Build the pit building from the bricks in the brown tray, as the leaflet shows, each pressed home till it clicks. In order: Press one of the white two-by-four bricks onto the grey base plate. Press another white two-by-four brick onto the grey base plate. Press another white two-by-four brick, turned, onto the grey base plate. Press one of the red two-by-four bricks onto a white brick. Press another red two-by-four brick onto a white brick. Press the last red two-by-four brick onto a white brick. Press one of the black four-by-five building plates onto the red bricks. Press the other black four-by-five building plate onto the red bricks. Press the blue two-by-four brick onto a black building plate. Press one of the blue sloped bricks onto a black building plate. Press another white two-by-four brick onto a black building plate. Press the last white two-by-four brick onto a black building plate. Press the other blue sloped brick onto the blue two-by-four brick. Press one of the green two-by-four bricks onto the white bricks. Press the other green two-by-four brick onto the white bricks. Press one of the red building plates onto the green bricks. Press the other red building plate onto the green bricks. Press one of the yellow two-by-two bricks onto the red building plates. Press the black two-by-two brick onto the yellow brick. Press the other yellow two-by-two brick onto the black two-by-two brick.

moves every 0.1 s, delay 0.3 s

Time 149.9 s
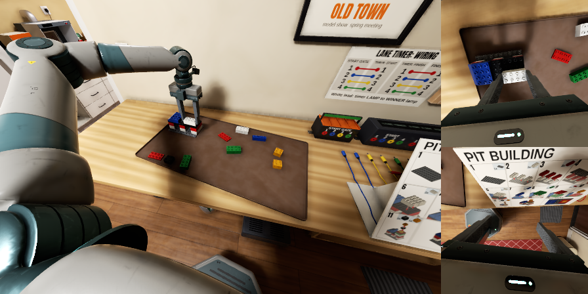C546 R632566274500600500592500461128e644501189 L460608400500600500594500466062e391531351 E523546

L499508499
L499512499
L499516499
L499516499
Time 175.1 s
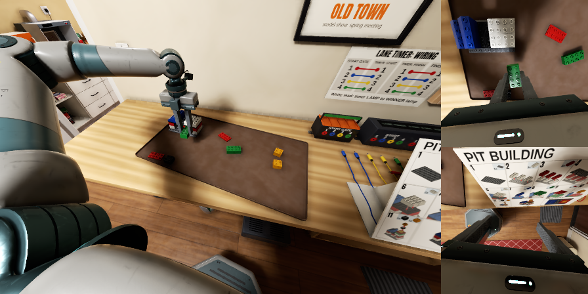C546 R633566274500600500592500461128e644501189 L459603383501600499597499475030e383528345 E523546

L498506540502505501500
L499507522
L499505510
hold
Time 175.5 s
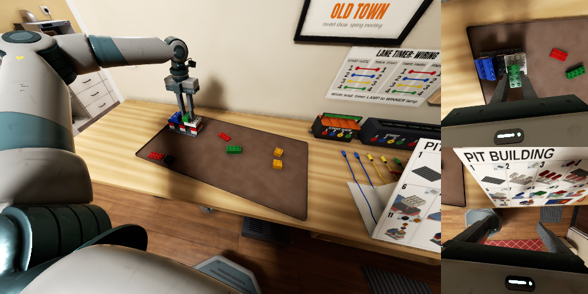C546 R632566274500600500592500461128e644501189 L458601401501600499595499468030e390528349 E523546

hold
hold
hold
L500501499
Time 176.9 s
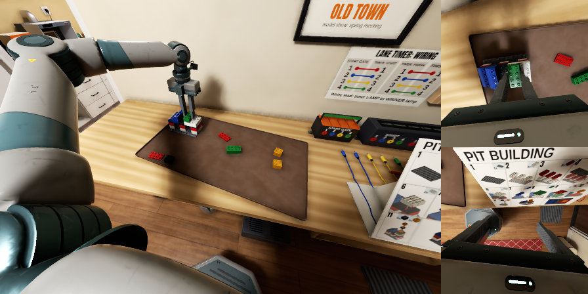C545 R632566274500600500592500461128e644501190 L458605406500600501594501466030e393530352 E523546

L499508499
L499503499
L499501499
L499500499499500500510
hold
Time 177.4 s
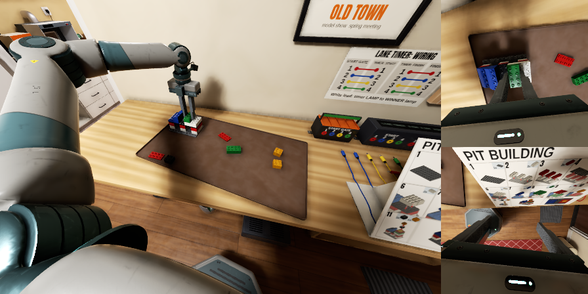C545 R633566274500600500592500461128e644501190 L458606406500600501594501466030e393530352 E523546

hold
hold
L499495498
L499483499e502492499
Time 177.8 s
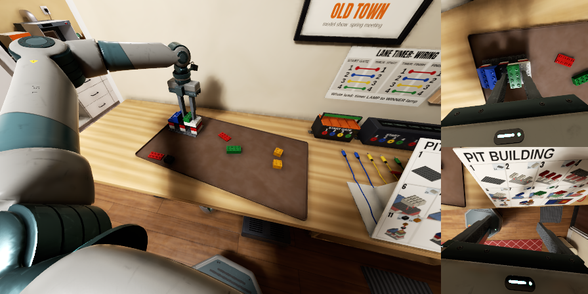C546 R633566274500600500592500461128e644501189 L458606405500600500594500466040e393530351 E523546

L501469498e504485498
L510459492500498500500e507480498
L522459483500496500534e513478500
L537475472500493500500e517482503
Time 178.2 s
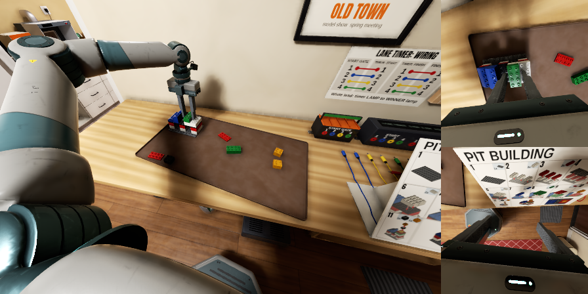C546 R632566273500600500592500461128e644501189 L458603405500600500594500466040e393528351 E523546

L548495464500491500500e522488507
L555512459500489500500e528493511
L557521458499489500500e532496513
L556526457499489499500e536498514
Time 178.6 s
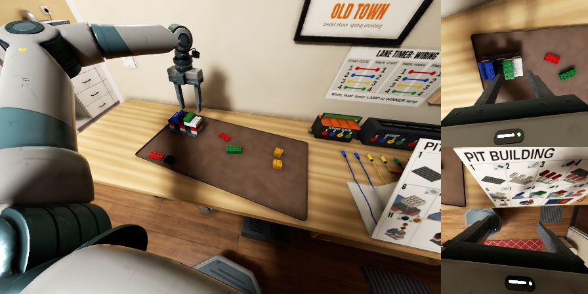C546 R632566274500600500592500461128e644501189 L466592400500600500596500471074e397522351 E523546

L556528457499489499500
L555531458500489499500
L554532459500489499500
L550533462500490499500e547506514
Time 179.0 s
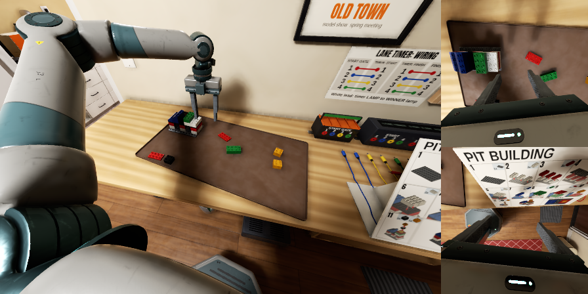C546 R632566274500600500592500461128e644501189 L485599386499600500599501483074e408520355 E523546

L545533465500491499500e545507512
L534529473499494499500e537507509
L523523481499496499500e527509507
L512514489
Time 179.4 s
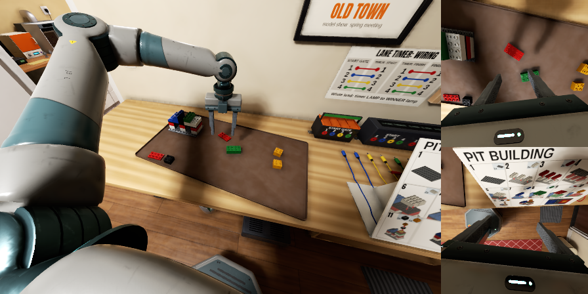C546 R632566273500600500592500461128e644501189 L503610373499600501600501496074e423522360 E523546

L505507494500499499500
hold
hold
hold
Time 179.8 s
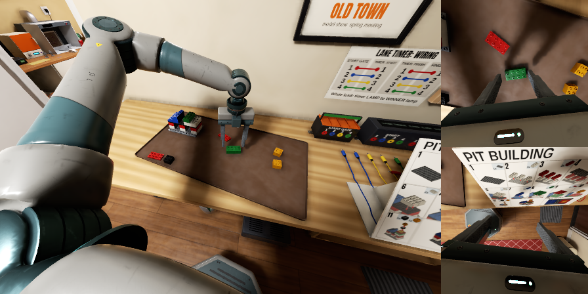C546 R632566273500600500592500461128e643501189 L510617368499600500600501500074e429523362 E523546

L499507500
L499513500
L498516500
L499513500
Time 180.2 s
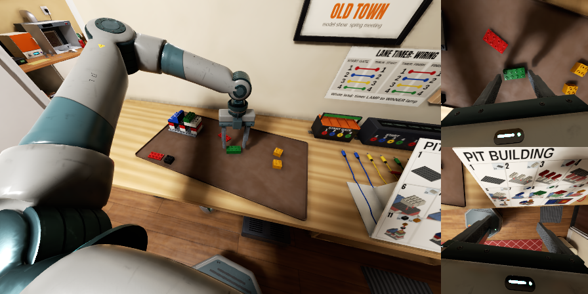C546 R632566273500600500592500461128e644501189 L511618367500600500600500501074e430524362 E523546

hold
L499503499
hold
L498500499500500500460
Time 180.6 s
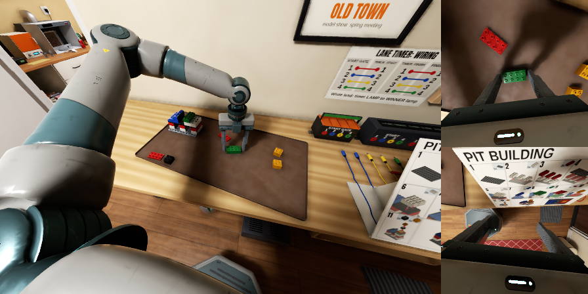C546 R632566273500600500592500461128e644501189 L511623367500600500600500501074e431526363 E523546

L498499500500500500460
L498499500500500500460
L499499500500500500490
L499499499500500500490
